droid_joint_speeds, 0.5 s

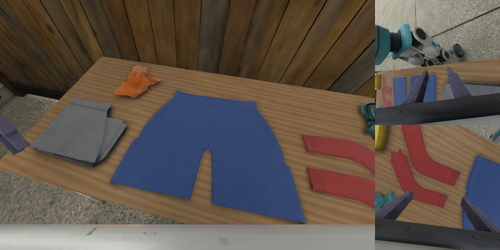R joints -39 87 52 100 90 -104 8, 351 -530 999, 0 0 -100, 0 100 0, 128. L joints 85 70 -94 67 122 -115 -15, 339 440 956, -50 -49 -72, 10 79 -60, 50. Torso joints 371. Base. Head 0 55. Camera 143 0 1329, 58 0 -81, 0 -100 0

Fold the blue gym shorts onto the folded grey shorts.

[-0.02, 0.00, 0.01, 0.00, 0.00, 0.01, 0.00, 0.00, 0.00, 0.00, -0.01, -0.01, 0.00, 0.01, -0.01, 0.61, -0.092, 0.000, 0.000, 0.000, 0.00, 0.00]
